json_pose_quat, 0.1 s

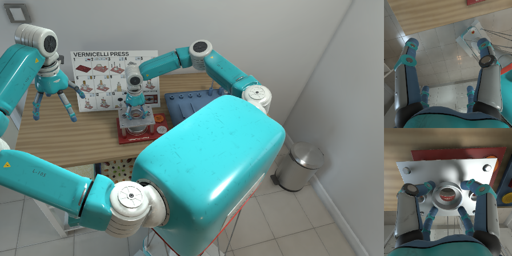R 513 -121 120, 0 0 -100, -98 -19 0, 66, tips 0 -40 123, 39 0 123, 0 39 123, -39 0 123. L 449 207 409, 0 0 -100, 0 -100 0, 126, tips 0 73 123, 73 0 123, 0 -73 123, -73 0 123. Base. Camera -186 401 973, 39 -56 -73, -73 -67 12
{"right": {"position": [0.513, -0.121, 0.120], "rotation": [0.001, 0.772, -0.636, 0.002], "gripper": 0.066, "thumb": [0.000, -0.040, 0.123], "index": [0.039, 0.000, 0.123], "middle": [0.000, 0.039, 0.123], "ring": [-0.039, 0.000, 0.123]}, "left": {"position": [0.449, 0.207, 0.409], "rotation": [0.000, 1.000, 0.000, -0.001], "gripper": 0.126, "thumb": [0.000, 0.073, 0.123], "index": [0.073, 0.000, 0.123], "middle": [0.000, -0.073, 0.123], "ring": [-0.073, 0.000, 0.123]}, "base": [0.000, 0.000, 0.000]}

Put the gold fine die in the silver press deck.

{"right": {"position": [0.501, -0.131, 0.142], "gripper": 0.073, "thumb": [0.000, -0.043, 0.123], "index": [0.043, 0.000, 0.123], "middle": [0.000, 0.043, 0.123], "ring": [-0.043, 0.000, 0.123]}}
